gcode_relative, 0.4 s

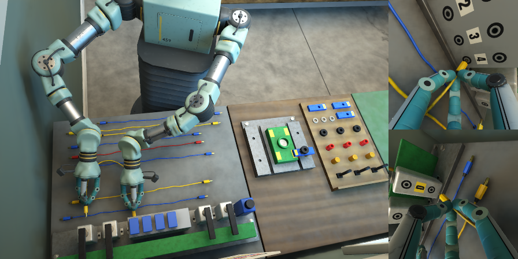R 734 -225 43, 84 10 -53, -52 -6 -85, 0, tips 0 -9 145, 8 1 149, -7 0 149. L 727 -55 39, 81 17 -56, 51 27 82, 3, tips 0 17 144, 6 0 148, -6 0 148. Base. Camera 906 54 1134, -44 6 -90, -13 98 13

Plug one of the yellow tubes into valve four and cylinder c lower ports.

T1 G91 G1 X0.0 Y0.0 Z0.0 A0.0 B0.0 C0.0 S8.7
T2 G91 G1 X1.8 Y3.0 Z2.3 A0.0 B0.0 C0.0 S4.0
